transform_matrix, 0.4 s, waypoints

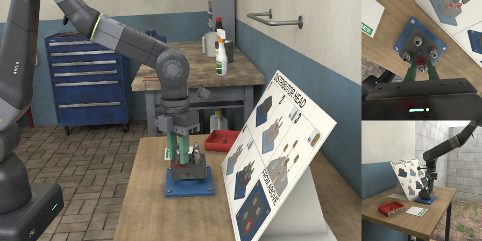R 550 15 84, 1 0 -100, 78 -63 1, 28. Base. Camera 713 -873 475, -16 94 -31, 99 15 -5
matrix: 0.628 0.778 0.007 0.550 0.778 -0.628 0.000 0.015 0.004 0.005 -1.000 0.084; gripper: 0.028
base: 0.000 0.000 0.000

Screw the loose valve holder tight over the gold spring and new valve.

matrix: 0.099 0.995 0.001 0.550 0.995 -0.099 0.004 0.015 0.005 0.001 -1.000 0.084
